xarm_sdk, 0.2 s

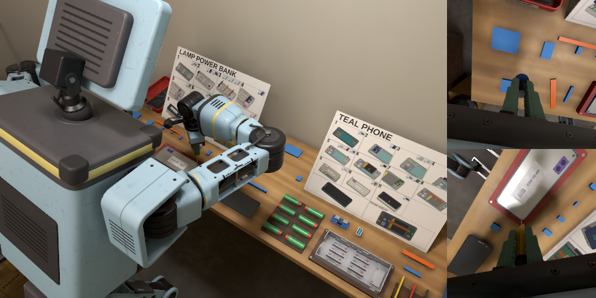R 424 -35 99, 0 0 -100, 63 78 0, 13. L 434 318 88, 0 0 -100, -1 -100 0, 10. Base. Camera -218 -632 1075, 54 40 -75, 59 -81 -1
right.set_servo_cartesian([423.6, -35.1, 99.3, 179.9, -0.3, 141.2])
right.set_gripper_position(102)
left.set_servo_cartesian([433.8, 317.8, 87.8, 180.0, 0.2, -0.4])
left.set_gripper_position(79)
base.move(0.0, 0.0, 0.0)

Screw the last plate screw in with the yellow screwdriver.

right.set_servo_cartesian([423.6, -35.2, 99.3, 179.4, -0.1, 170.2])
right.set_gripper_position(0)
left.set_servo_cartesian([433.9, 317.8, 88.2, 180.0, 0.1, -0.4])
left.set_gripper_position(6)
base.move(0.0, 0.1, 0.0)
